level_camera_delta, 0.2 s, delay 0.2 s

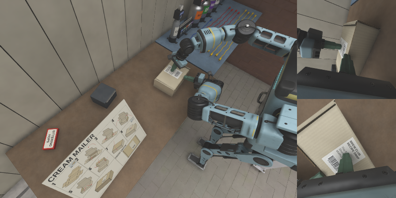R 226 765 706, -19 98 1, -56 -12 82, 0. L 315 774 650, -80 27 54, 23 96 -14, 0. Base. Camera 858, 6 86 51, 100 -7 0

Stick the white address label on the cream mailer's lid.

R533507478500499494501 L500524499494500493500 B500500500
